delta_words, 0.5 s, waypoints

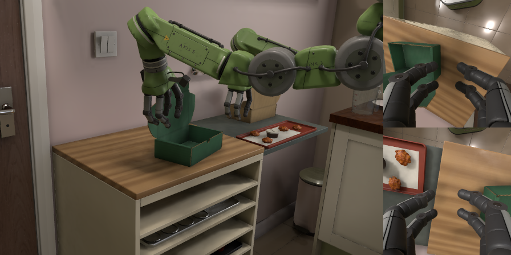R 179 354 1353, 0 100 5, -53 4 -85, 36, tips 19 -27 146, 18 25 146, -18 25 146, -18 -25 146. L -54 285 1024, 18 93 31, -48 36 -80, 29, tips 18 23 147, 18 -23 146, -18 -22 146, -18 23 146. Base. Camera 1327, 1 29 96, 100 -5 0

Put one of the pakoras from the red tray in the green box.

R right 127 down 27 away 59 tipnear 1 cw 3 tipleft 2 open 6t500498500i500503500m500503501r500496500 L down 2 near 3 tipaway 1 tipright 1 open 1t500500500i500500500m500500500r500500500 B500500500
